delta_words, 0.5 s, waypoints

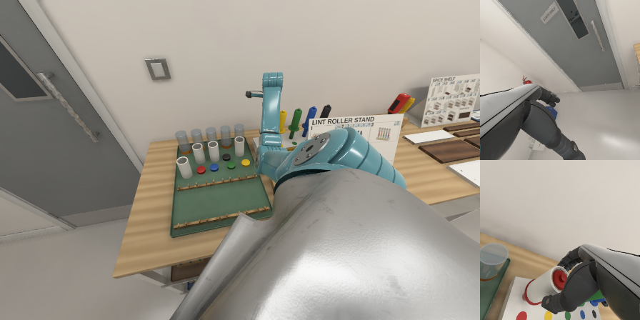R 128 408 689, 1 100 0, 26 0 96, 58, tips 16 10 124, 21 84 125, 4 83 125. L -536 89 -141, 0 100 0, 85 0 -53, 96, tips 15 12 123, 21 -106 124, 4 -106 125. Base. Head -58 46. Camera 618, 0 72 70, 100 0 0

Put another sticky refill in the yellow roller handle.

R left 38 up 38 near 5 ccw 3 close 1t500499500i500500500m500500500 B500500500
